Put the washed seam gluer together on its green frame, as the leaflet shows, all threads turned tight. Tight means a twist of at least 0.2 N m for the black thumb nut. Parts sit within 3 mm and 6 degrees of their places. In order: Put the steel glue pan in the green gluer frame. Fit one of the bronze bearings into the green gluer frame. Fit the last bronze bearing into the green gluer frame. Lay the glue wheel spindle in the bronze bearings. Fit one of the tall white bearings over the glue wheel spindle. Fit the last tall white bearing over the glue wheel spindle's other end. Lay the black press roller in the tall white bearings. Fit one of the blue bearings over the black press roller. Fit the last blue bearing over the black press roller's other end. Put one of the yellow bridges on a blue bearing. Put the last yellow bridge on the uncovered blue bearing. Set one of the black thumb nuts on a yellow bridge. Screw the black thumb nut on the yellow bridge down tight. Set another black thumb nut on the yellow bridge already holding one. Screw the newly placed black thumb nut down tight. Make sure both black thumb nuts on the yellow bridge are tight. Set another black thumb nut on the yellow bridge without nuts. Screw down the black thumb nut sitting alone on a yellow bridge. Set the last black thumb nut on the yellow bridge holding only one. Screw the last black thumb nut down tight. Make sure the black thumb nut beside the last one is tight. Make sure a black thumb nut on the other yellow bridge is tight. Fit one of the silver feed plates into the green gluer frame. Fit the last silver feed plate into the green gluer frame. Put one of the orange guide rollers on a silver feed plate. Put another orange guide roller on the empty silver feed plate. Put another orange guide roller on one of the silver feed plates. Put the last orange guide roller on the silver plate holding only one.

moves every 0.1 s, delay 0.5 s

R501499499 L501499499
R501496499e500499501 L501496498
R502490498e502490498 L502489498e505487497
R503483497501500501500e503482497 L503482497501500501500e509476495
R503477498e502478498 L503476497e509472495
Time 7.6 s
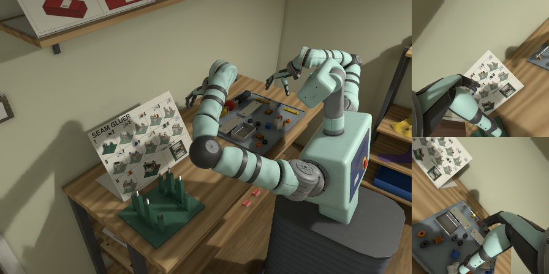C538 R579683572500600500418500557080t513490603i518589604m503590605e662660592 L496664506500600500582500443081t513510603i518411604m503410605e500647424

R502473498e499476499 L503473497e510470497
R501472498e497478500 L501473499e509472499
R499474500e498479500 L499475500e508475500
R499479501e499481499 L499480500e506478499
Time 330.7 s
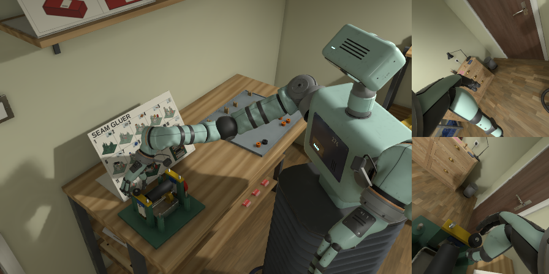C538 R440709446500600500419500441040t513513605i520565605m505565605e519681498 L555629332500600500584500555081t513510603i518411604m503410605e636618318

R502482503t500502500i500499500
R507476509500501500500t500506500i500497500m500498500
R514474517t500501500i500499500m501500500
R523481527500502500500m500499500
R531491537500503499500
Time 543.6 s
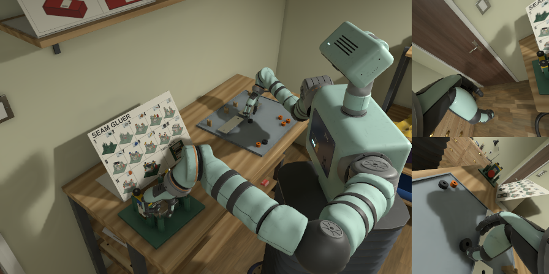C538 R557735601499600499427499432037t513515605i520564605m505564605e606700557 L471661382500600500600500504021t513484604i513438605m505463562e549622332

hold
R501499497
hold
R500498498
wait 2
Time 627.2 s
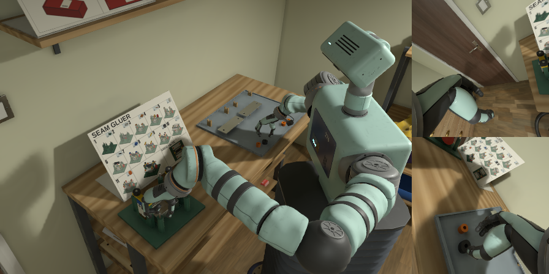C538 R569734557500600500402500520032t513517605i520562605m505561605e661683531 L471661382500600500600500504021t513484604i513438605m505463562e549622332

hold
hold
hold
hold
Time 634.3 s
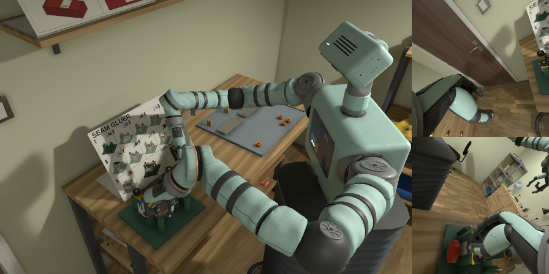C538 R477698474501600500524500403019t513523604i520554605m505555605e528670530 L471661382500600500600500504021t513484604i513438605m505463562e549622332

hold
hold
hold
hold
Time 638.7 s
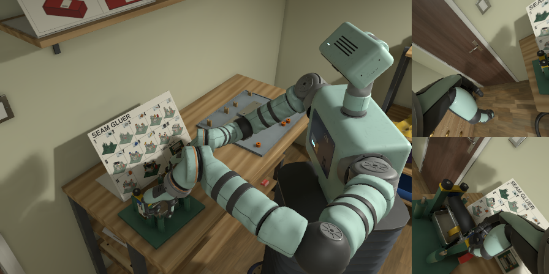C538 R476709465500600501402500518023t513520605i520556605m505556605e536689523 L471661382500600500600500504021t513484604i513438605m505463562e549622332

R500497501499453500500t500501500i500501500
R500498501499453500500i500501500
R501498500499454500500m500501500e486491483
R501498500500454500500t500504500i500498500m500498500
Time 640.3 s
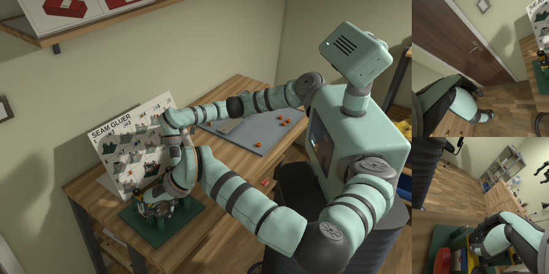C538 R475709465500600501492501400018t511525604i520556605m505555604e533679532 L471661382500600500600500504021t513484604i513438605m505463562e549622332

R501498498500554500500t504516495i499492498m500495498
R501498498500554500500t504514496i499494498m501496498
R500498499500554500500t504513496
R500498499501550501500t503510498i499496499m500497499e499518446
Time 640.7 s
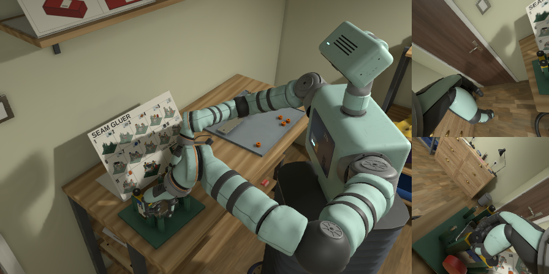C538 R476709466500600501422501437017t511525604i520556605m505554604e537682536 L471661382500600500600500504021t513484604i513438605m505463562e549622332

R500498499501530501500t501504499i500499500m500499500
R500498499501506500500t500501499i500501500m499501500
R500498500501479500500t501500500i500502500m500501500
R500498500500457500500t502499500i500503500m500502500
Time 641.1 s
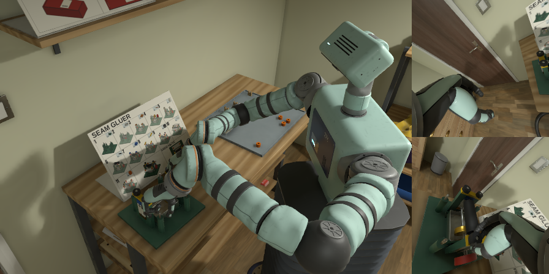C538 R476709465501600500400501504018t511524604i520556605m505554604e535686527 L471661382500600500600500504021t513484604i513438605m505463562e549622332

R501498501500448500500t502499500i500503500m500502500
R501498502500446500500t501497500i500504500m500504500
R501498502499446500500i500501500m500502500
R501498501499446500500t500497500
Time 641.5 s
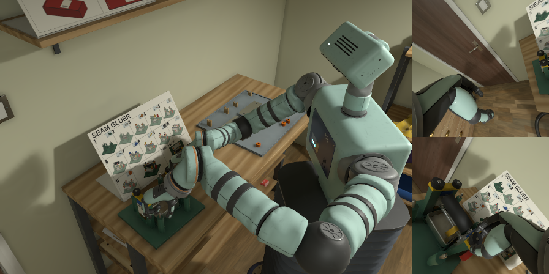C538 R476709465501600500410501543021t509522604i520556605m505555605e535689517 L471661382500600500600500504021t513484604i513438605m505463562e549622332

R501498501499446501500t500499500i500500501m500501500
R500498501499446501500t501500500i500501500
R500498500499446500500t501500500e488492486
R500497500499447500500t501503500i500496500m501498501
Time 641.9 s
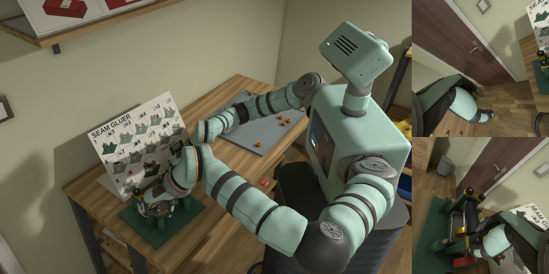C538 R476709465501600501406501467027t512519604i520560605m505558605e536682535 L471661382500600500600500504021t513484604i513438605m505463562e549622332

R501498500500447500500t501505500m501496500
R501498500500451500500i500496500m500496500
R501498499500470500500t500504500i500496500m500496500
R502498500500494500500t500504499i500497499m500498499
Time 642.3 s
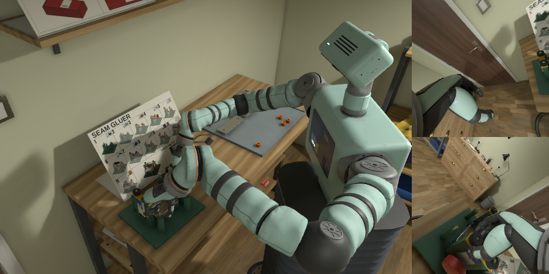C538 R476709465500600501451501413029t512518604i520560605m505559605e535678537 L471661382500600500600500504021t513484604i513438605m505463562e549622332

R502498501500522500500t501514496i499493498m500495498
R502498502500544500500t502522492i498490497m500492496e518517529
R502498502500552500500t503522492i498490497m499492497
R501498501500553501500t504523491i498488496m499490496
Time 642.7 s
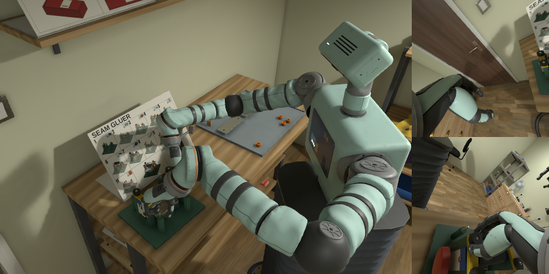C538 R475709465500600500533500405022t513522604i520557606m505556605e526672524 L471661382500600500600500504021t513484604i513438605m505463562e549622332

R501498500500553501500e513507516
R501498499499553500500t503521492m500491496
R501498499499553500500t503520493i498489497m500492497
R501498499500553500500t503519493i499490497m500493497
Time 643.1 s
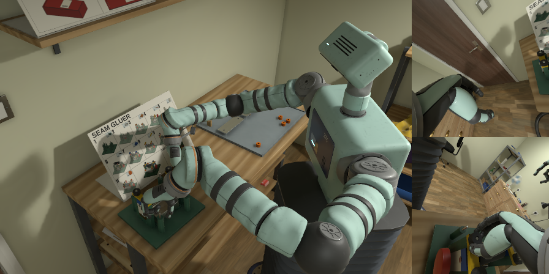C538 R476709465501600501502501400018t512524604i520555605m505554604e530675531 L471661382500600500600500504021t513484604i513438605m505463562e549622332

R501498499500553500500t503518494i499491497e492510473
R500498499500553500500t503516495m500494498
R500498499501554500500t503515495i498492498m500495498
R500498500501550500500i499493498
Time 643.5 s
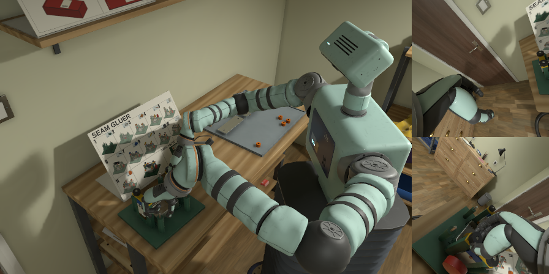C538 R476709465501600500422501438018t512524604i520555605m505554604e536679538 L471661382500600500600500504021t513484604i513438605m505463562e549622332

R500498500501530501500
R501498500502510500500t503517495
Rt504518494
R500498500
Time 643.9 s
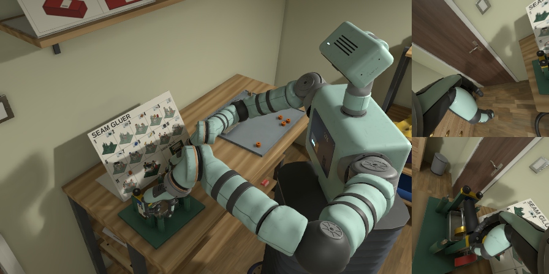C538 R476709465501600499401501514018t512523604i520555605m505553604e533684524 L471661382500600500600500504021t513484604i513438605m505463562e549622332

hold
R501498501500500500500
hold
hold
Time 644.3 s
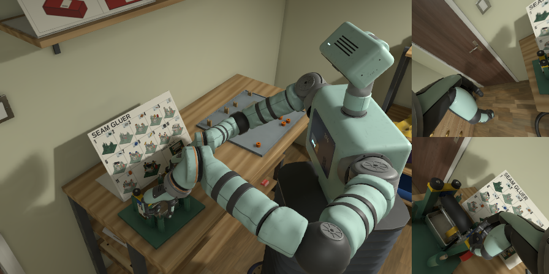C538 R476709465500600500413500550018t511523604i520554605m504554604e533687516 L471661382500600500600500504021t513484604i513438605m505463562e549622332

hold
Rt505515495
R500498500500495499500t502506498i499497499m500498499
R500498500500476499500t499500500i500501500m500501500
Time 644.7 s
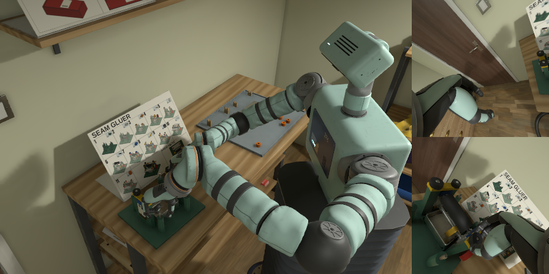C538 R476709465499600500413500550018t511523604i521554605m504554604e533687516 L471661382500600500600500504021t513484604i513438605m505463562e549622332

R500498500501456500500t500499500
R501498501501447500500t500499500i500502500m500502500
R501498501500445499500t500499500i500503500m500502500
R501498501499446499500t499498500i500503500m500503500
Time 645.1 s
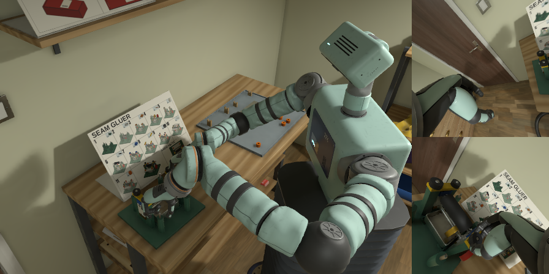C538 R476709465500600499412500548019t512523604i520554605m504554604e533687516 L471661382500600500600500504021t513484604i513438605m505463562e549622332

R501498501499446500500
R501498501499446501500
R500498501499446500500t500499500i500501500m500501500
R500498501499446500500t501499500i500502500m501502500e488494485
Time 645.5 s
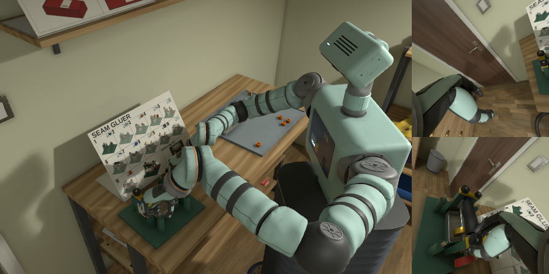C538 R476709465501600501403501477023t512520604i520557605m504556604e534680534 L471661382500600500600500504021t513484604i513438605m505463562e549622332

R500498500499446500500t501503501i500499501m501499501
R501498500500446500500t501505501i500496501m501497501
R501497499500450500500t501505500
R501497499499470500500t501502500i499498500m500499500
